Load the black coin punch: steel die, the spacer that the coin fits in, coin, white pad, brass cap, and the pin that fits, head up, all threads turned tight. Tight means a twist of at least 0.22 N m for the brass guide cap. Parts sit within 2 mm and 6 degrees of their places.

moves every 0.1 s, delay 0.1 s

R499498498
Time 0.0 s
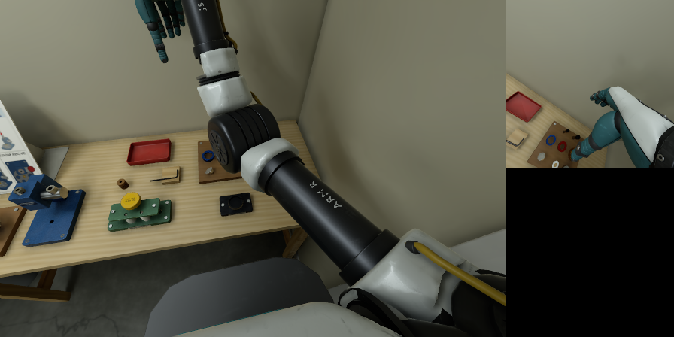C554 R451554374500600500480500598096t515488623i521606624m504606625r487607622l472604602e496563310

R499496498
R500489498e501490499
R500481498e502482498
R500474498501500500500e502474498
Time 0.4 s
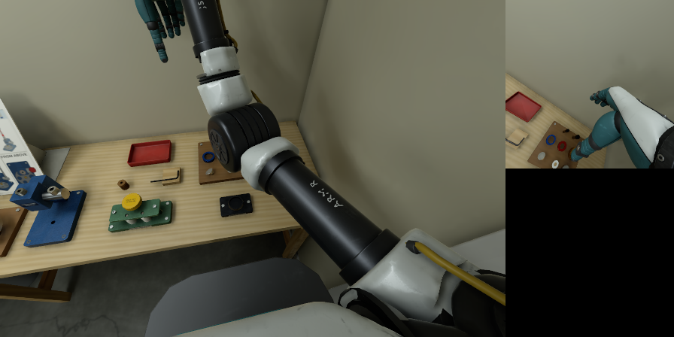C554 R451553374500600500480500598096t515488623i521606624m504606625r487607622l472604602e496562311

R499473498e503472499
R499473499e503472500
R500480499e502478499
R500482500e502480499
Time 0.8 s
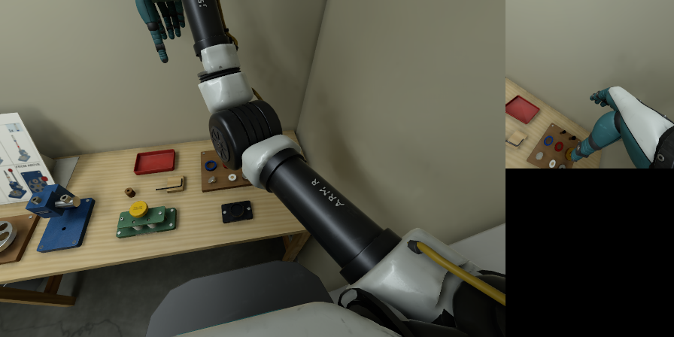C553 R450552376500600500480500598096t515488623i521606624m504606625r487607622l472604602e496560313

R499480499e501479499
R499481499e501480499
R499480499e501480499
R500481499e501480499
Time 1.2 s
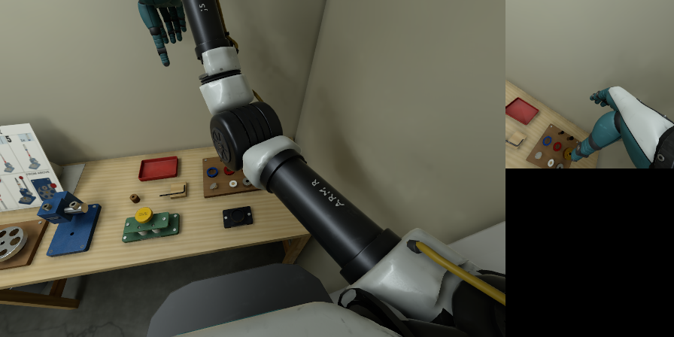C552 R450553378500600500480500598096t515488623i521606624m504606625r487607622l472604602e497560313

R500486499e500485498
hold
hold
R499502498
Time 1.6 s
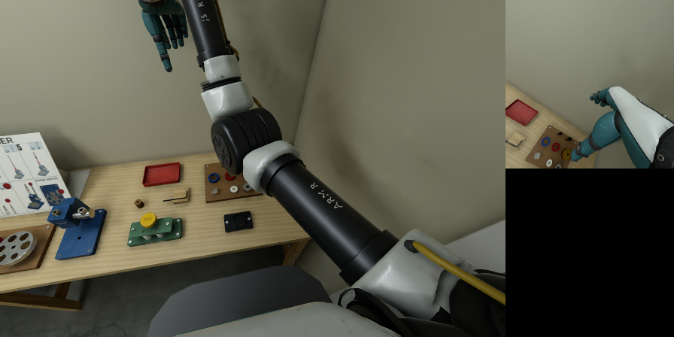C552 R450556378500600500480500598096t515488623i521606624m504606625r487607622l472604602e496563313

R499497498500500500500
hold
hold
B499505504
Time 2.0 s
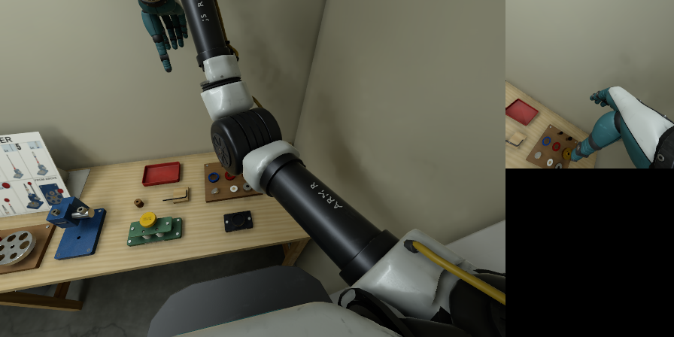C552 R450556378500600500480500598096t515488623i521606624m504606625r487607622l472604602e496562313

B497513512
B495523521
B493532529
B491540535
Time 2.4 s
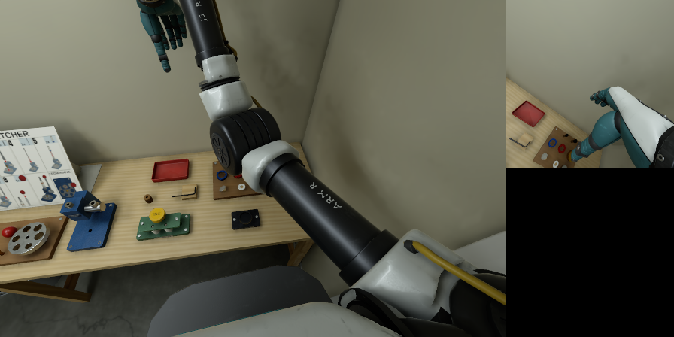C552 R448556378499600500480500598096t515488623i521606624m504606625r487607622l472604602e493562312

B489545540
B488549544
B488550544
B488549544
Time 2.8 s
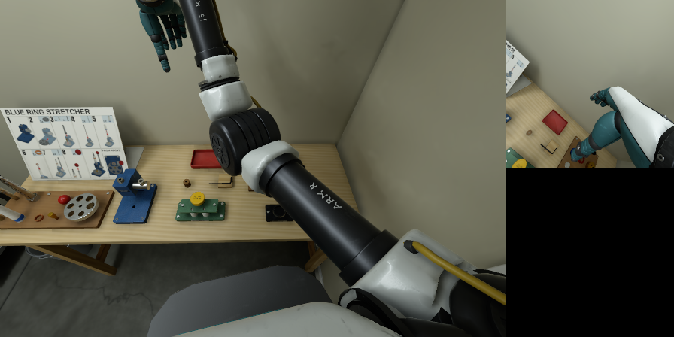C552 R450555378500600500480500598096t515488623i521606624m504606625r487607622l472604602e497562313

B488546542
B490540537
B492534530
B494525523
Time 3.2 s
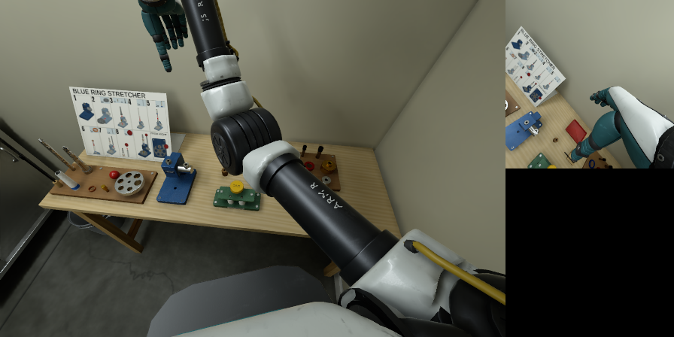C552 R450556378500600500480500598096t515488623i521606624m504606625r487607622l472604602e498562314

B496516515
B499506506
hold
hold
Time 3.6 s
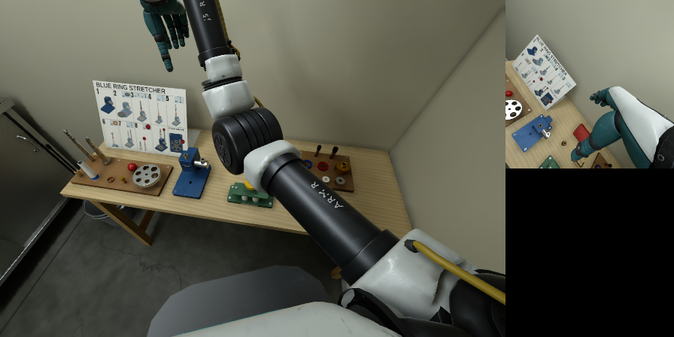C552 R451556379500600500480500598096t515488623i521606624m504606625r487607622l472604602e498562314

hold
hold
hold
hold
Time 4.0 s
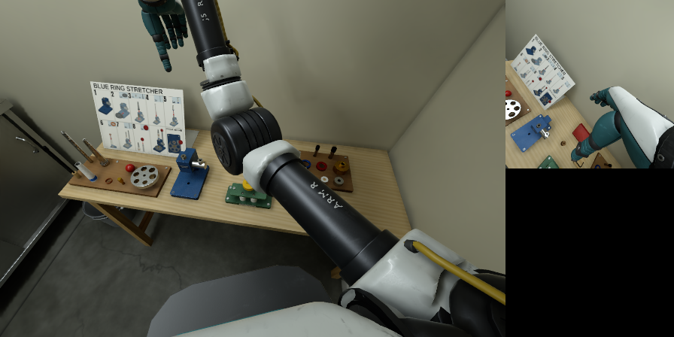C552 R450555378500600500480500598096t515488623i521606624m504606625r487607622l472604602e496562313

hold
hold
hold
Ri499500500m500493500r500499500
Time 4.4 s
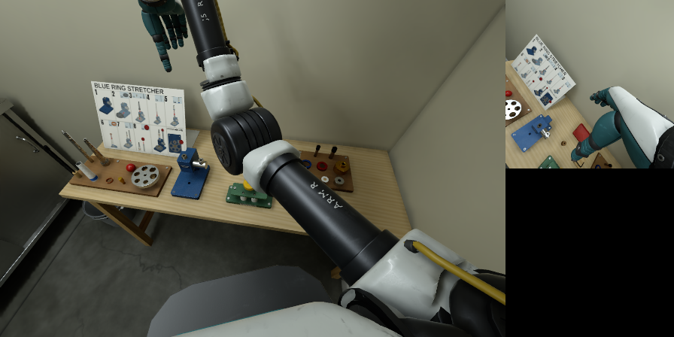C552 R450556378500600500480500598096t515488623i521606624m504606625r487607622l472604602e496562313

R499498498i497500500m500467494r500480501l501492504
Ri495500500m501445473r501448487l503463506
Rm502451457r502438457l507439486
Ri497500500m502474462r502461448l506448460
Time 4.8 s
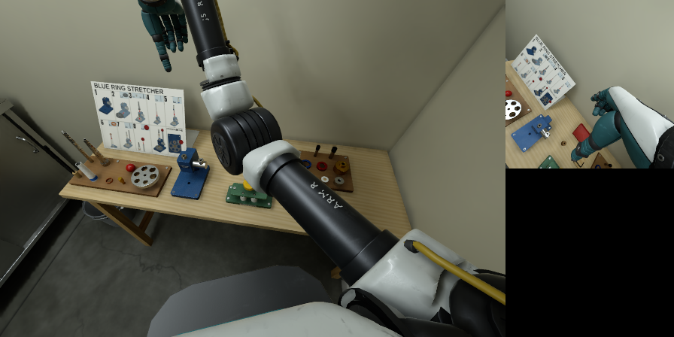C552 R450555378500600500480500598075t515488623i517604624m505551598r489552605l475563606e496562313

Rm501493480r502488463l504476456
Rm500498493r501499488l500497472
Rm500500495r500500498l500500492
Rm500500496r500500498l501500498
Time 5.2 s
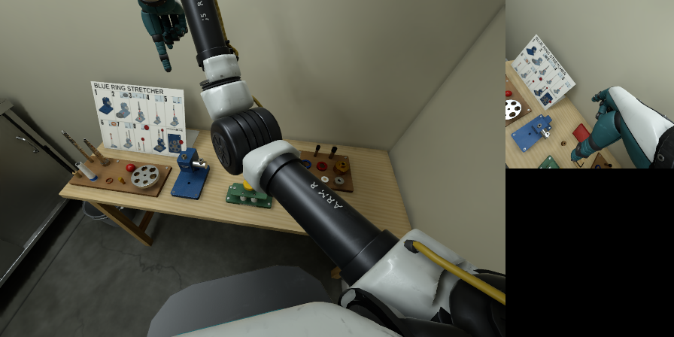C552 R450555378500600500480500598072t515488623i515605624m506543577r490540569l479538562e496562313

Rr500501497l500500498
R500500499500501500500r500500498l500501498
R502501500500503501500r500500499
R503502501500505502500r500500499
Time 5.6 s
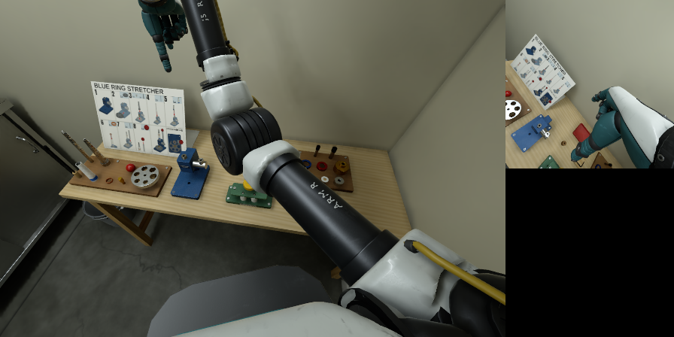C552 R450556378499600500482500598072t515488623i515605624m506544575r490540567l479539560e496563313

R504503503500506502500
R504504504500507502500
R505505504500509503500
R507506505500510504500
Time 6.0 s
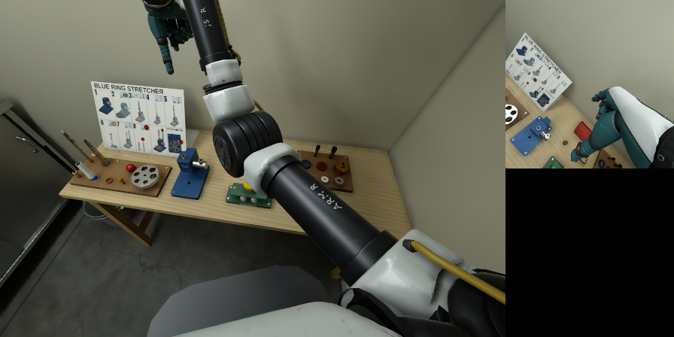C552 R452558380495600500493500600072t515488623i515605624m506544575r490540566l479539560e497565313

R509508506499511504500
R510509507499513504500
R510510508500515505500
R511511509501516505500
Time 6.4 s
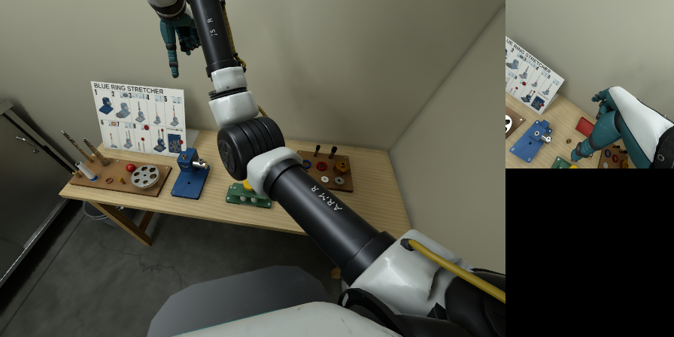C552 R456563384488599500512501599072t515488623i515605624m506544575r490540566l479539560e499568313

R513512509501517505500
R515512509501519506500
R517514510501520506500
R519514510502521506500
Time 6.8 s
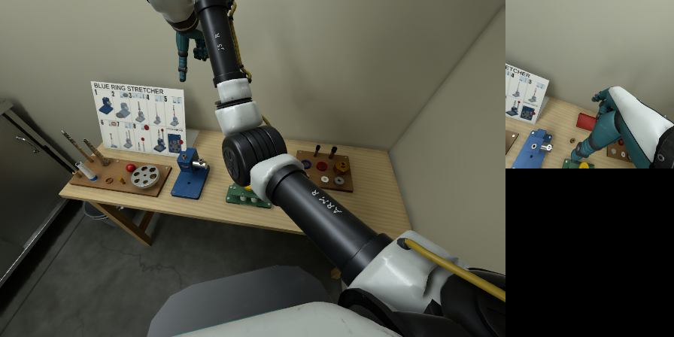C552 R462569389480598506539502592072t515488623i515605624m506544575r490540566l479539560e500573313

R520516510503522507500
R522516510504523507500
R525517510504524507500
R526517509505525507500
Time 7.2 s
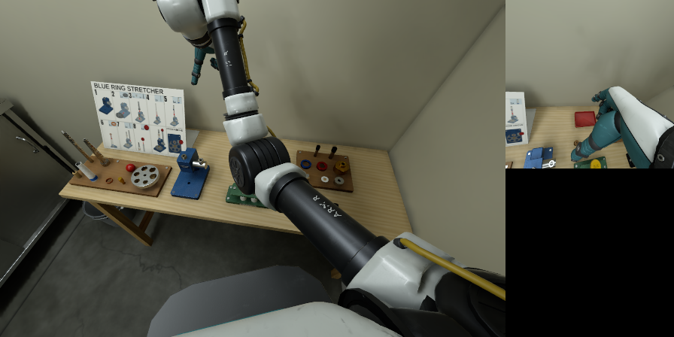C552 R472576395474595519567504574072t515488623i515605624m506544575r490540566l479539560e503579312

R528518509506526507500
R531518508507527507500
R534518507509528506500
R536519506510529505500
